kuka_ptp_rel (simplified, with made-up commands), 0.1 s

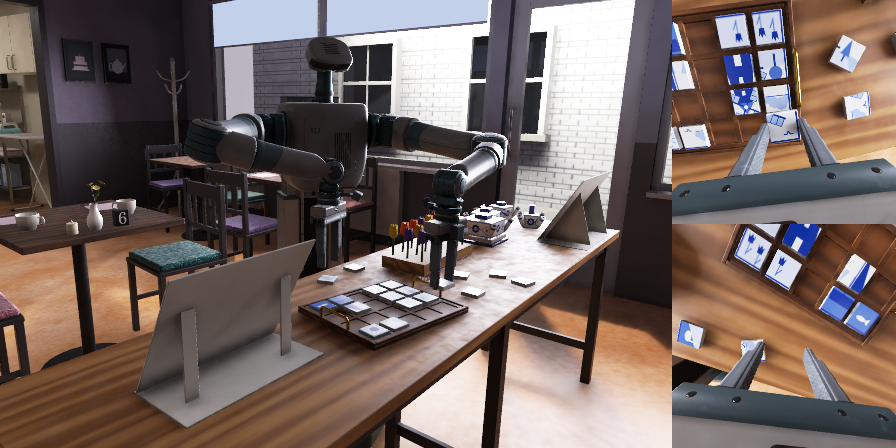R joints 91 33 -107 128 -100 76 54, 451 -118 834, 0 0 -100, 67 -75 0, 68. L joints 85 24 -97 81 88 -81 -100, 678 121 822, -2 -1 -100, -38 92 0, 51. Torso joints 665. Base. Camera 1804 -591 1276, -91 33 -23, 34 94 1

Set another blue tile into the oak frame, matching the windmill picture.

R: PTP_REL {A1 -0.34, A2 -0.06, A3 0.18, A4 0.77, A5 -0.63, A6 0.18, A7 2.86}
L: PTP_REL {A1 -0.52, A2 -0.19, A3 -0.01, A4 -0.47, A5 -0.35, A6 0.32, A7 -0.21}
L: GRIP(42.2)
